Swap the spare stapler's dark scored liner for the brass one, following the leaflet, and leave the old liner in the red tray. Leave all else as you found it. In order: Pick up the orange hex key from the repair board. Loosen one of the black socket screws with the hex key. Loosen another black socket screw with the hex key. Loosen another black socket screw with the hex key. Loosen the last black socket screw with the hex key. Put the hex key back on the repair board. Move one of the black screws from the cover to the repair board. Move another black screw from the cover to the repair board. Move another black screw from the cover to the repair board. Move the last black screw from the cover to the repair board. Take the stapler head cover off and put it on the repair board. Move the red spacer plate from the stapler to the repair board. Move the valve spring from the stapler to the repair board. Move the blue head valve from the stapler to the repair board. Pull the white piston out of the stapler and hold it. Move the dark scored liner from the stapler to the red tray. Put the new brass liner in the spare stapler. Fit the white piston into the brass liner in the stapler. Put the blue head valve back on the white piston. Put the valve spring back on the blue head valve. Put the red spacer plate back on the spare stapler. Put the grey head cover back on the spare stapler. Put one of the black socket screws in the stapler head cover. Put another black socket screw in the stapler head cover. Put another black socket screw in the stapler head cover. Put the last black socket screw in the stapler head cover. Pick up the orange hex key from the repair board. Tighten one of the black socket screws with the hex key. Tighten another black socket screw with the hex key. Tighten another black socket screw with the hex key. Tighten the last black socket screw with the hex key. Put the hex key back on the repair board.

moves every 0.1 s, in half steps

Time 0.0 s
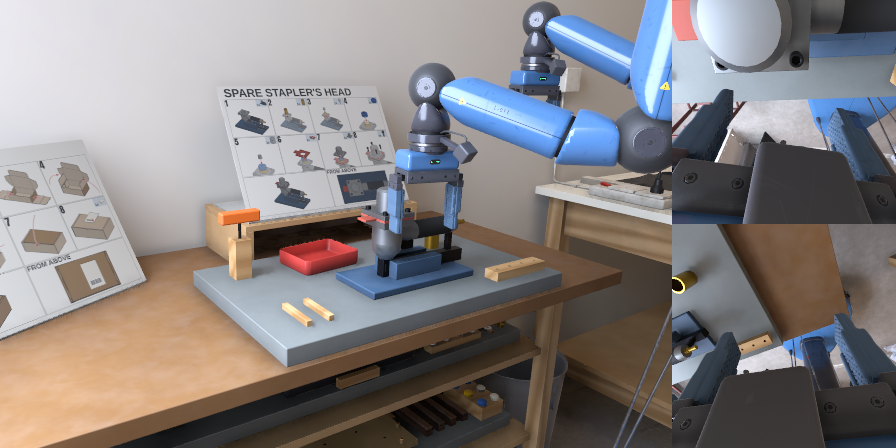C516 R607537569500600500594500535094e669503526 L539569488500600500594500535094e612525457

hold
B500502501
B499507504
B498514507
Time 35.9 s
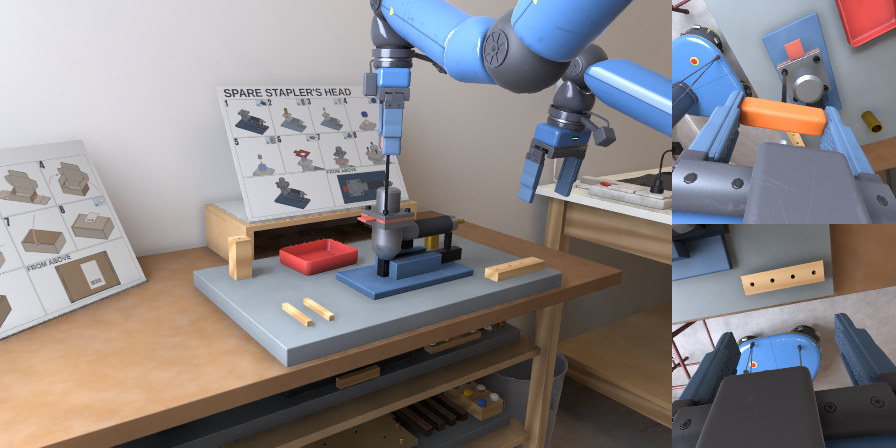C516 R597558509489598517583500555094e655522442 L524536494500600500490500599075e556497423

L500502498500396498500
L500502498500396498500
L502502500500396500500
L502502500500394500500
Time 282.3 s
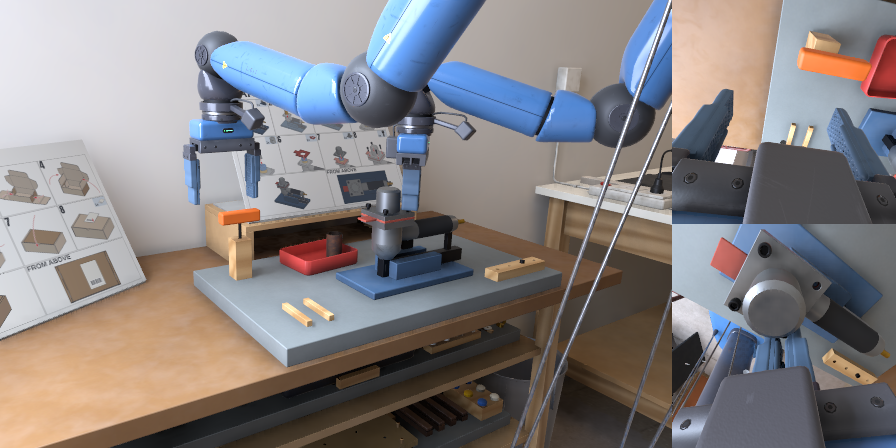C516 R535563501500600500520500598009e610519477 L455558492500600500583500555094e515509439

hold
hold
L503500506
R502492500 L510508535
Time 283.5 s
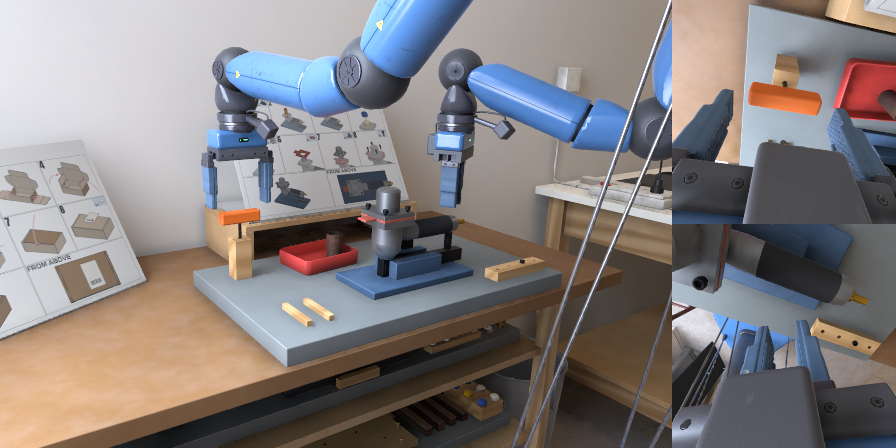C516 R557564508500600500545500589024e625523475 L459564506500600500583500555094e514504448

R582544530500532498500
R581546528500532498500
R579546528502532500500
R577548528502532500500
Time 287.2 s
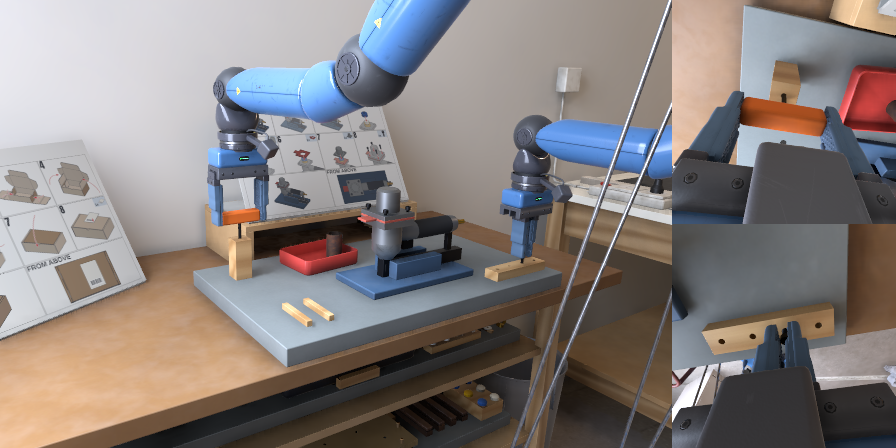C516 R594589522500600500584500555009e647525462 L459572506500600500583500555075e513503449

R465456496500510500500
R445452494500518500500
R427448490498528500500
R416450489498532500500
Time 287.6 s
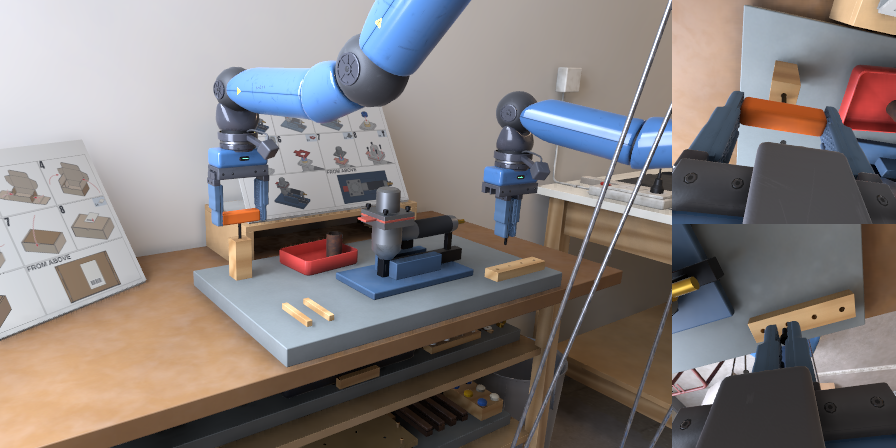C516 R582579520500600500591500542009e642525467 L459572506500600500583500555075e513503448

R414452487500532500500
R414454487500532500500
R414456487498532500500
R412456487498532502500
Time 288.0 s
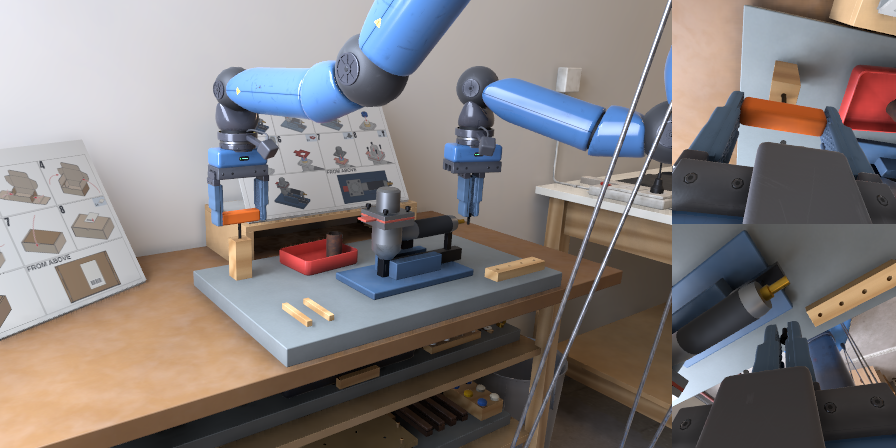C516 R563568517501600500598499519009e629524475 L459572506500600500583500555075e513503449

R410458487500530502500
R410462487500530500500
R410466487500532500500
R410472487500530502500
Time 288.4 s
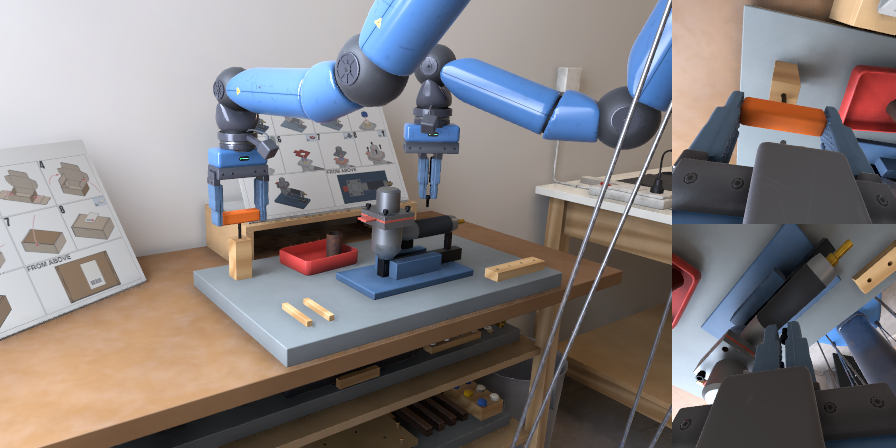C516 R542560514501600500600499494009e613519481 L459572506500600500583500555075e513503449

R418480489500526502500
R439496490500518502500
R463508494500508500500
R486508497
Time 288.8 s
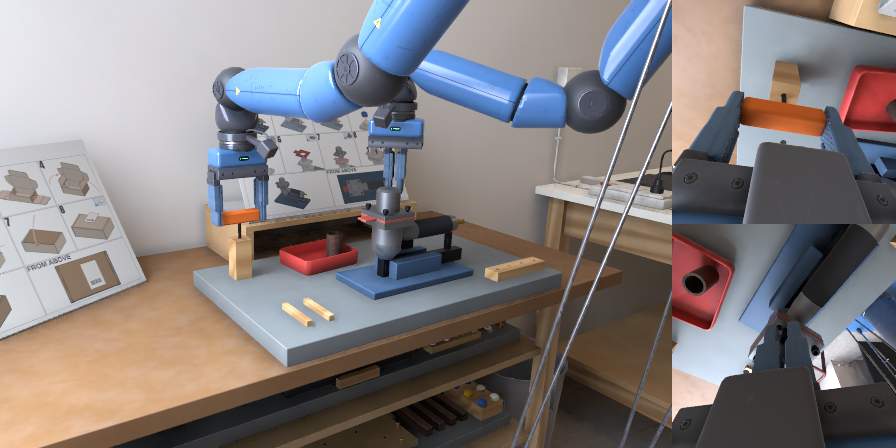C516 R528559512501600500598499480009e601514483 L459572506500600500583500555075e513503449

hold
R500500500500500502500
hold
hold
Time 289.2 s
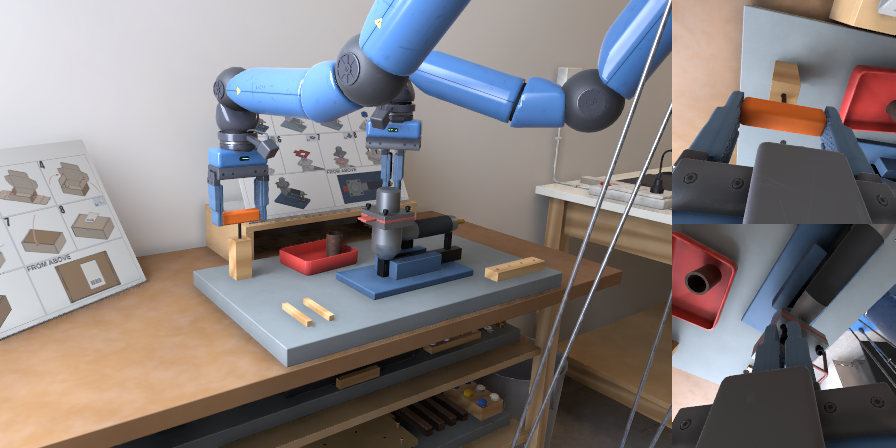C516 R528559512500600500598500480009e601514483 L459572506500600500583500555075e513503449

R500504500
R502506500
R502506500
R500508500
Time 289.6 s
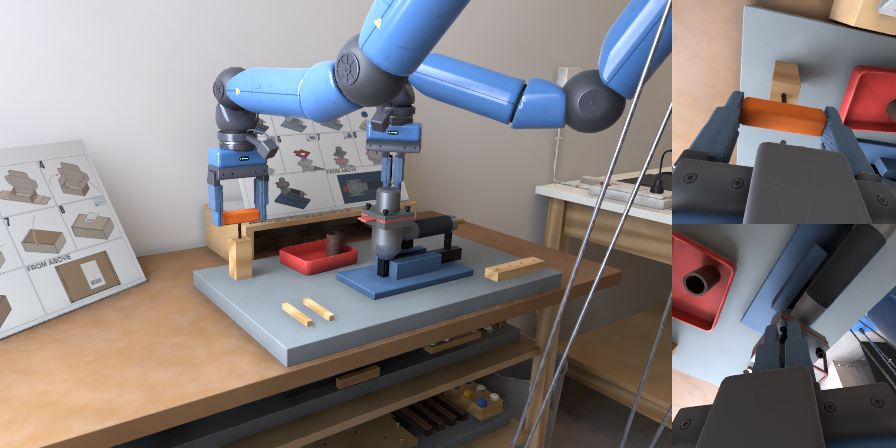C516 R528560512500600500598500480009e602514483 L459572506500600500583500555075e513503449

R500510500
R500510500
R500508500
R500504500
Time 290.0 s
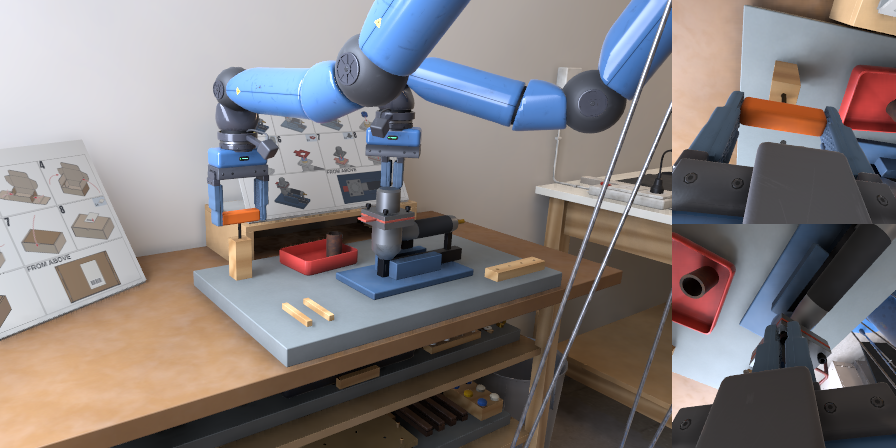C516 R528562512500600500598500480009e602514483 L459572506500600500583500555075e513503449

R500504500
R500504500
hold
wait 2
R502500500498500500515
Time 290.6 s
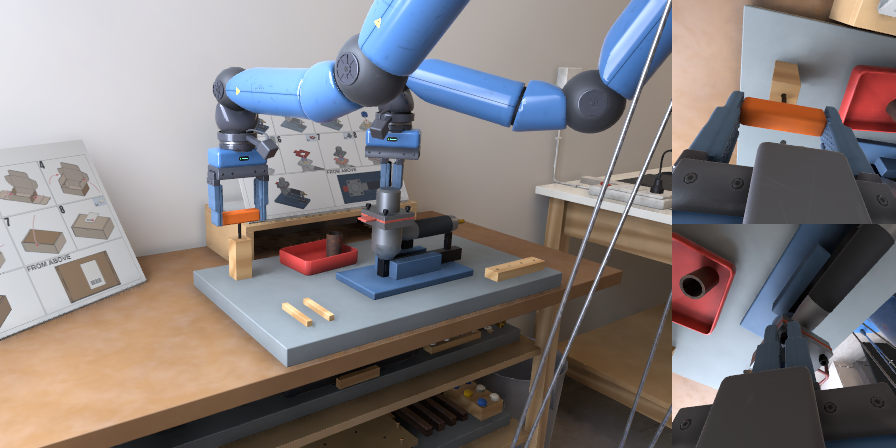C516 R528563512500600500598500480009e602514483 L459572506500600500583500555075e513503449

hold
hold
hold
hold
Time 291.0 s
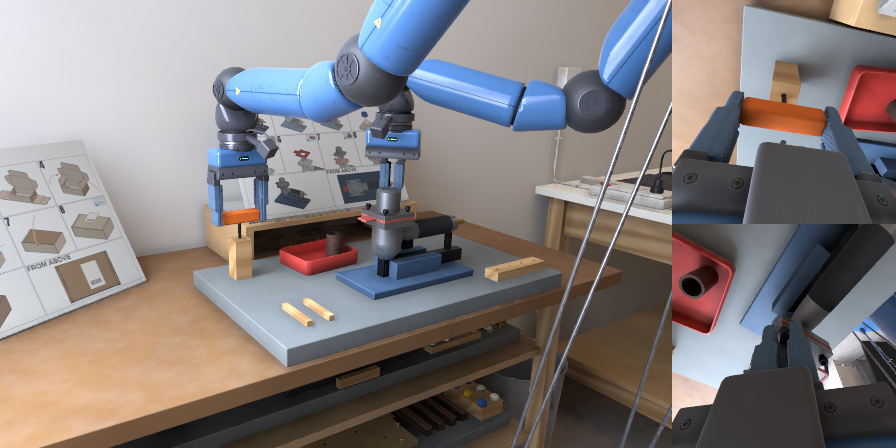C516 R528563512500600500598500480020e602514483 L459572506500600500583500555075e513503449

hold
L500496500
R500492500 L500478500
R502484502 L500456500
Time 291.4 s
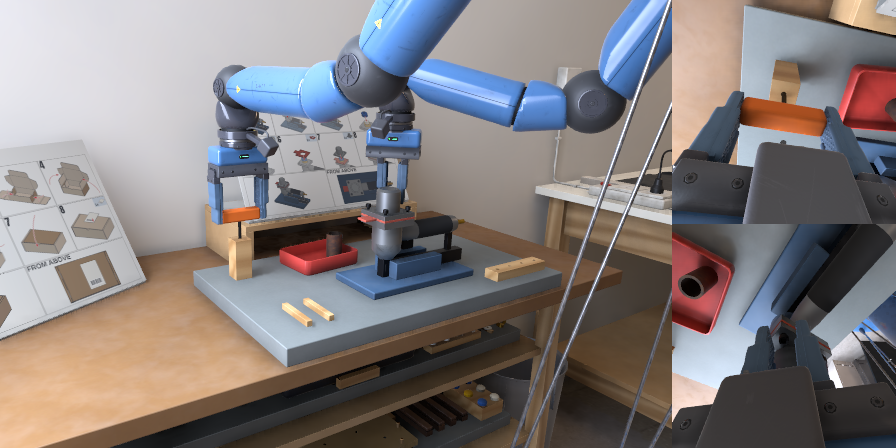C516 R528562512500600500598500480024e602514483 L459570507500600500583500555075e514503448

R515478508502494500500 L502432500
R530476521504488500500 L502416500
R548480533506478501500 L502424500
R561488542508470501529 L500440500
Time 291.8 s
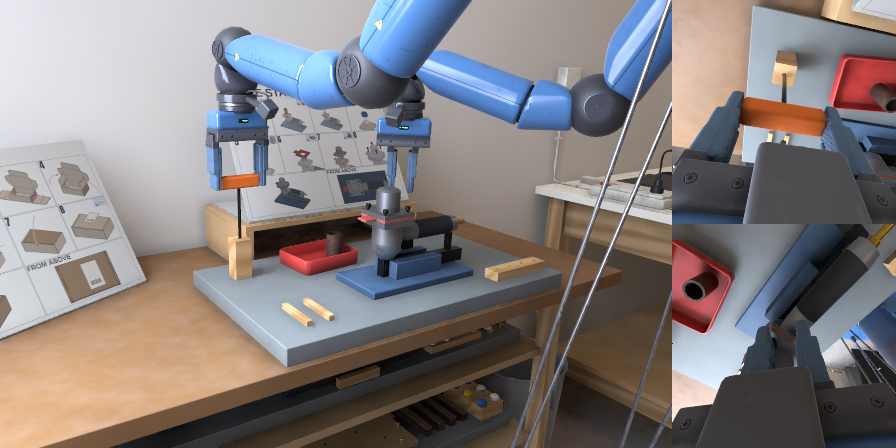C516 R534558517499600502600501490024e606516483 L459554506500600500583500555075e514504448

R565494545508466501500 L500466500
R565498545508466501540
R563500546510466501540
R563500546510466501540
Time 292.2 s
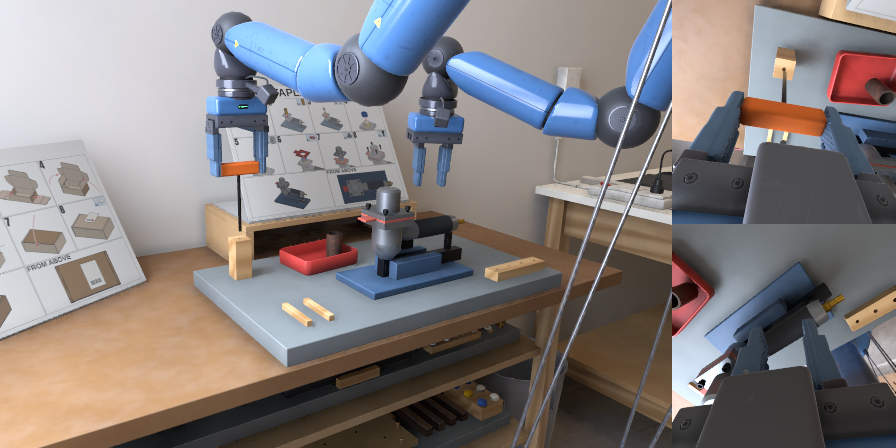C516 R549557527496600509599502517043e617520482 L459550506500600500583500555075e513503449

R563500546510466501540
R565502545508466501536
R565504545508466501500
R563504544510468501500
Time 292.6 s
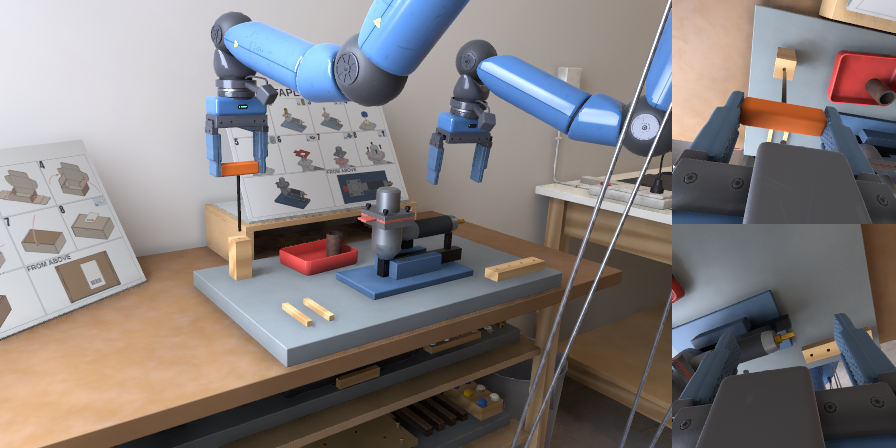C516 R563557537492599513591502542094e627523480 L459550506500600500583500555075e513503449

R557504540508474501500
R548504533506482499500
R526502517
R507500505502498500500
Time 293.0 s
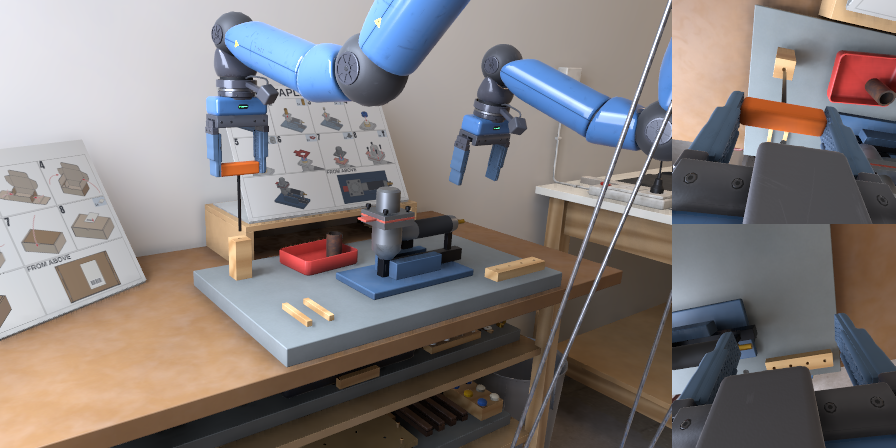C516 R573558544489598516584500555094e632524479 L459550506500600500583500555075e513503449

hold
hold
B499500500
B493500500
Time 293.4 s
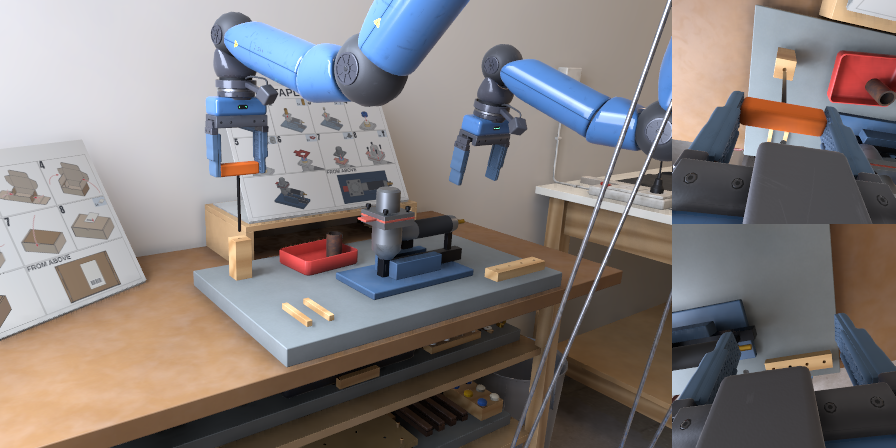C516 R573558544489598517584500555094e632524478 L459550506500600500583500555075e513503449

B480500500
R504498496500500500500 B466501500
B455502500
R508490485 B447502500
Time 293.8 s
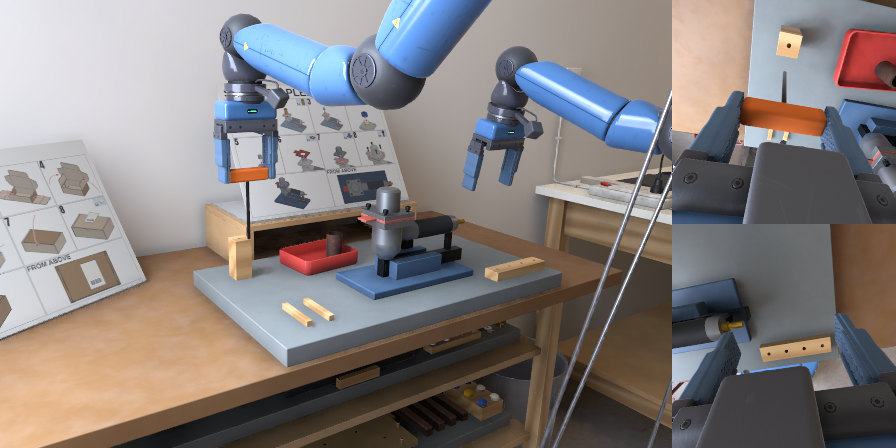C516 R578559537490598516584500555094e639524467 L464551499501600499583500555075e521503437

L507492489502500502500 B442501500
B442501499
B445501499
B451501500
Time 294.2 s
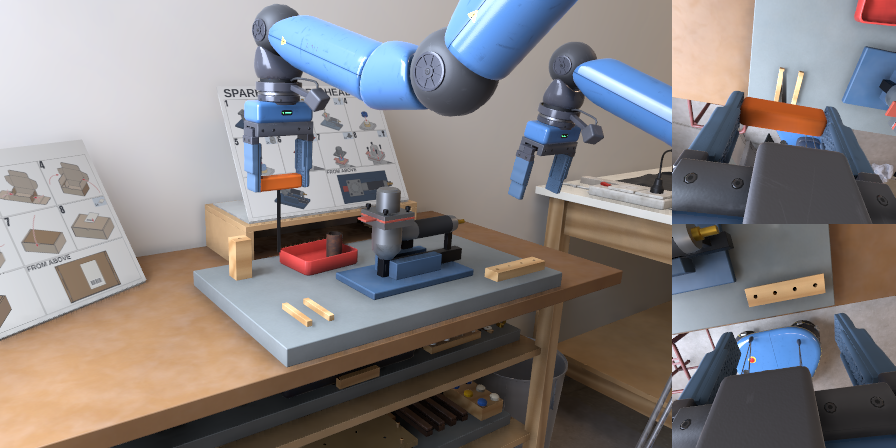C516 R595558511489598517584500555094e654524446 L481549473499600501583500555075e535503416

B460501500
B471501500
B484501500
hold
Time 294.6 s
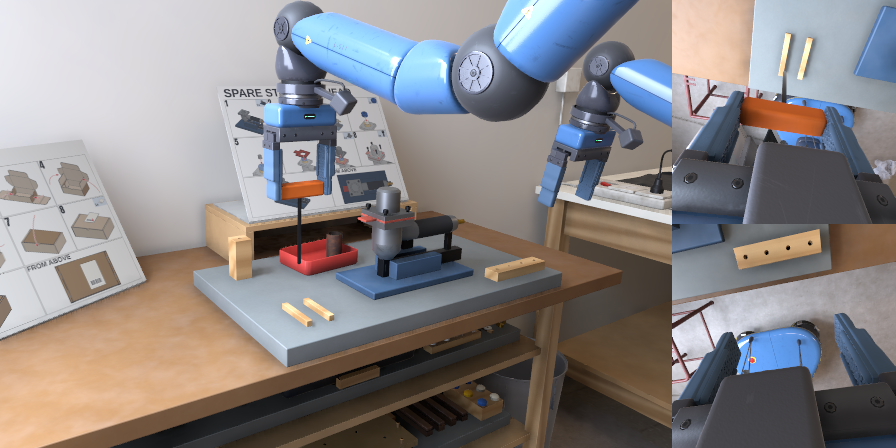C516 R603558499489598517584500555094e661524434 L489549461499600501583500555075e543503404

hold
hold
hold
hold
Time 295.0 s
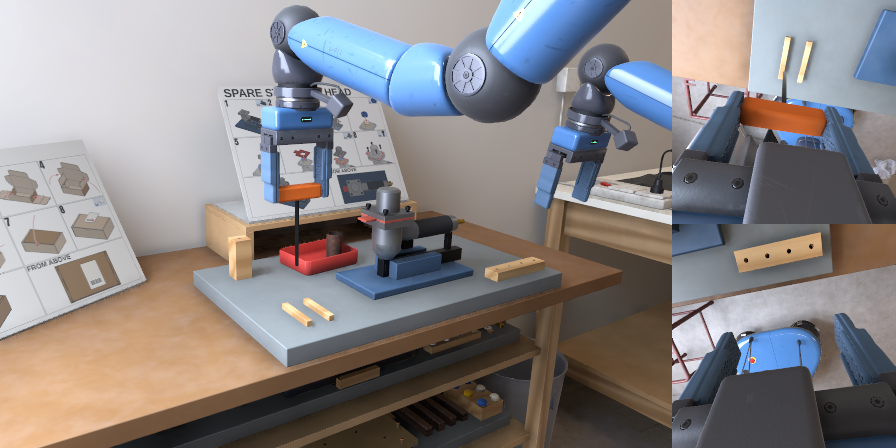C516 R602559501489598516584500555094e661524435 L488551463500600500583500555075e542503405

hold
hold
hold
hold
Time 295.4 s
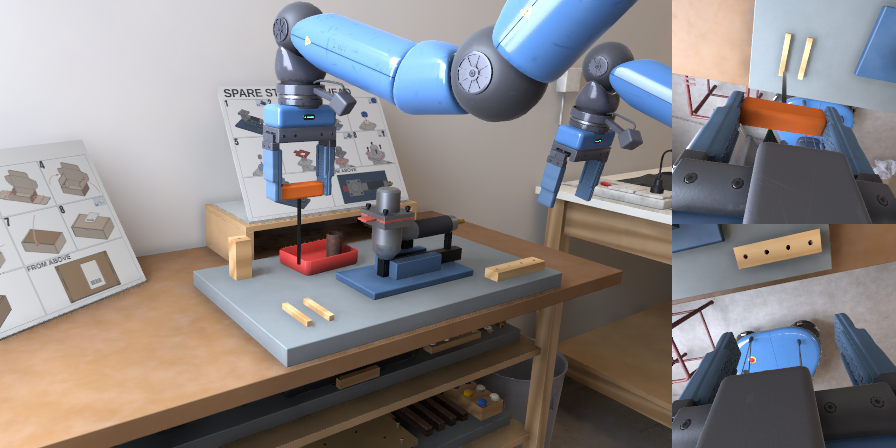C516 R603558500489598517584500555094e661524434 L489550462500600500583500555075e543503404

hold
L514484519
L532464535
L547450549
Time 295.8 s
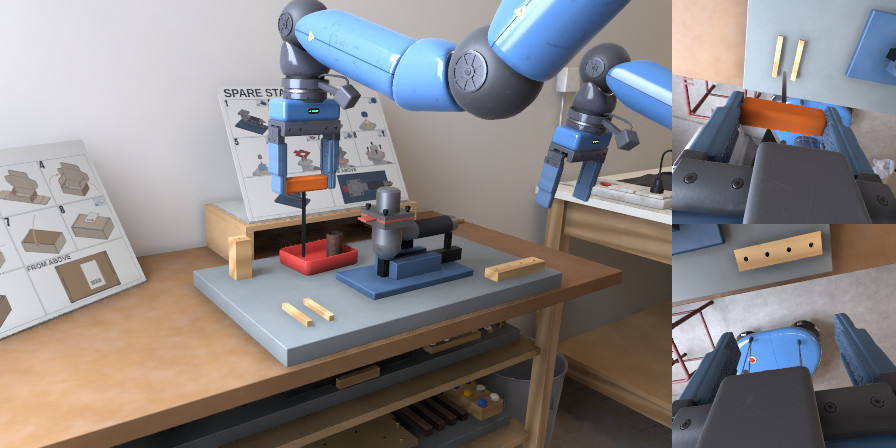C516 R602558500489598517584500555094e661524434 L491547467500600500583500555075e543502407

L557446562
L560448570
L558452572
L558454572
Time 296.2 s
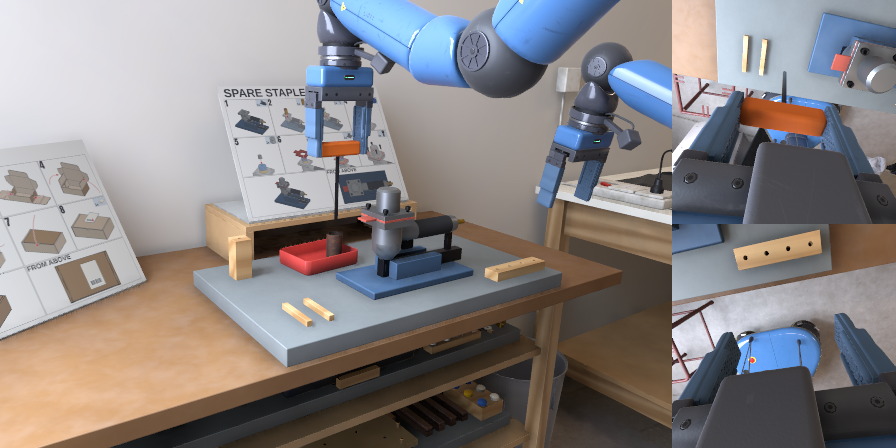C516 R602558500489598517584500555094e661524434 L504535481499600500583501555075e547497416

L560454572
L562456570
L560460568
L548474555
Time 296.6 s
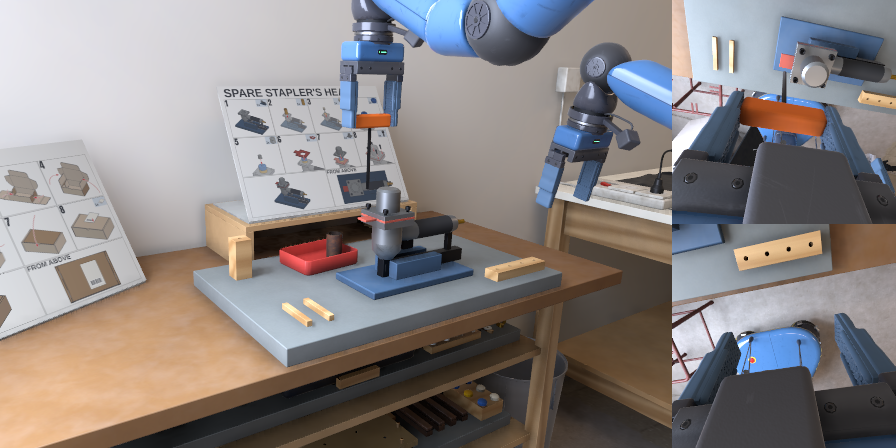C516 R602558500489598517584500555094e661524434 L518526497500600500583501555075e551488428

L534488541
L518496520
hold
hold
